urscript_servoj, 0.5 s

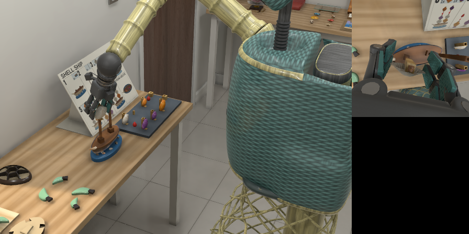R joints 125 8 55 108 96 61 114, 692 105 207, 34 -12 -93, -37 -93 -2, 64. Torso joints 610. Base. Camera -230 1483 1134, 34 -79 -50, -91 -41 2
servoj([2.1802, 0.1342, 0.9564, 1.8806, 1.6824, 1.0693, 1.9852])
rq_move(109)
set_torso([0.610])
set_base([0.000, 0.000, 0.0000])

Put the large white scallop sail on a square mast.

servoj([2.2048, -0.0576, 0.8246, 1.9676, 1.3310, 1.1209, 2.3879])
rq_move(130)
set_base([0.000, 0.000, -0.0004])
